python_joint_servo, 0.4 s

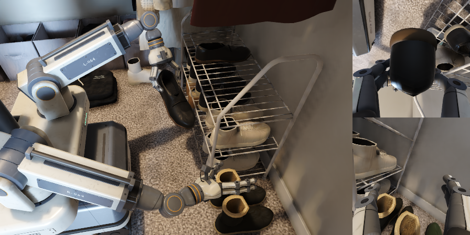R joints 18 70 9 101 -40 -46, 658 -207 351, 92 36 -16, 39 -82 42, 126, tips 0 -75 146, 12 74 147, -12 74 147. L joints 16 107 8 33 -100 -166, 496 162 454, 21 -49 -84, 92 38 1, 59, tips 0 36 145, 12 -41 146, -12 -40 147. Torso joints 29. Camera 408 -585 1069, 10 67 -73, 99 -16 -1
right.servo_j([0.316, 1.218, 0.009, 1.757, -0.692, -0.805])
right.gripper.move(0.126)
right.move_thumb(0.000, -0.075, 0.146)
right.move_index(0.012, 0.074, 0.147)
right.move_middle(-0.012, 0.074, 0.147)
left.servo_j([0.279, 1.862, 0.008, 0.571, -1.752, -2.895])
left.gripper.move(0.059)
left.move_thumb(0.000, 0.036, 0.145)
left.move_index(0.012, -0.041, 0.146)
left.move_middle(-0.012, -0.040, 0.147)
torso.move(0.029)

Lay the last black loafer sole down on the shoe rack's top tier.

right.servo_j([0.316, 1.218, 0.009, 1.755, -0.691, -0.804])
left.servo_j([0.364, 1.883, 0.011, 0.893, -1.676, -2.826])
left.gripper.move(0.044)
left.move_thumb(0.000, 0.006, 0.135)
left.move_index(0.012, -0.016, 0.142)
left.move_middle(-0.012, -0.014, 0.141)
